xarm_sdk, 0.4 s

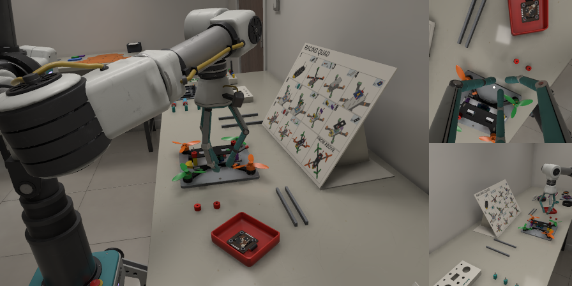R 525 -220 75, 1 0 -100, -100 4 -1, 24, tips 0 -18 199, 16 9 200, -16 9 200. Base. Camera 468 -860 428, 7 90 -42, 99 -11 -8
arm.set_servo_cartesian([524.9, -220.2, 75.3, -179.6, 0.0, -92.1])
arm.set_gripper_position(115)
arm.move_thumb(0.0, -18.2, 199.2)
arm.move_index(16.1, 8.8, 199.6)
arm.move_middle(-15.6, 8.9, 199.6)
base.move(0.0, 0.0, 0.0)

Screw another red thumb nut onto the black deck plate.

arm.set_servo_cartesian([502.7, -279.2, 38.1, -179.9, 0.1, -50.1])
arm.move_thumb(0.0, -18.3, 199.2)
arm.move_index(16.2, 8.5, 199.5)
arm.move_middle(-15.6, 8.8, 199.6)
base.move(0.0, 0.1, 0.0)
